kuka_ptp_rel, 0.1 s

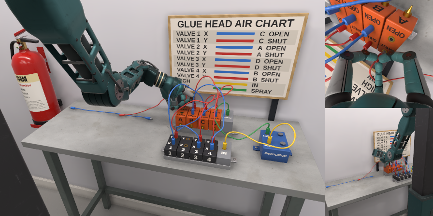R joints -7 22 66 -65 -81 -55, 599 -93 100, 50 -35 -79, 20 94 -29, 8, tips 0 -12 137, 8 4 133, -13 8 136. Torso joints 827. Base. Camera -189 -326 534, 80 35 -48, 37 -93 -5

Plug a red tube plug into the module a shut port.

PTP_REL {A1 0.07, A2 0.08, A3 0.35, A4 0.63, A5 -0.41, A6 -1.07}
GRIP(0.0)
